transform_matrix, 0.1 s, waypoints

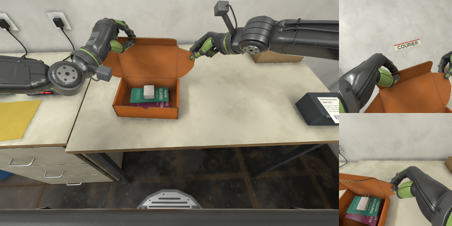R 569 -83 187, 9 64 -76, 99 -15 0, 0, tips 16 44 123, 27 54 125, 10 56 124, -10 42 56, -22 41 51. L 542 116 266, 69 -53 -50, -58 3 -82, 0, tips 15 -40 122, 19 -53 124, 6 -51 124, -10 -42 56, -22 -42 51. Base. Head 0 55. Camera 95 0 514, 57 0 -82, 0 -100 0
right matrix: 0.112 0.989 0.094 0.569 0.753 -0.146 0.642 -0.083 0.649 -0.002 -0.761 0.187; gripper: 0.000; thumb: 0.016 0.044 0.123; index: 0.027 0.054 0.125; middle: 0.010 0.056 0.124; ring: -0.010 0.042 0.056; little: -0.022 0.041 0.051
left matrix: -0.442 -0.577 0.687 0.542 -0.850 0.026 -0.526 0.116 0.285 -0.816 -0.502 0.266; gripper: 0.000; thumb: 0.015 -0.040 0.122; index: 0.019 -0.053 0.124; middle: 0.006 -0.051 0.124; ring: -0.010 -0.042 0.056; little: -0.022 -0.042 0.051
base: 0.000 0.000 0.000
head: 0.001 0.960

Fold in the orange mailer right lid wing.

right matrix: 0.229 0.951 0.205 0.567 0.724 -0.308 0.617 -0.082 0.650 0.007 -0.760 0.188; thumb: 0.019 0.075 0.104; index: 0.020 0.037 0.117; middle: 0.005 0.042 0.116; ring: -0.010 0.044 0.056; little: -0.021 0.041 0.052
left matrix: -0.441 -0.577 0.687 0.543 -0.851 0.025 -0.525 0.116 0.286 -0.816 -0.503 0.266; thumb: 0.018 -0.064 0.111; index: 0.020 -0.039 0.118; middle: 0.005 -0.039 0.116; little: -0.021 -0.041 0.052
head: -0.001 0.958
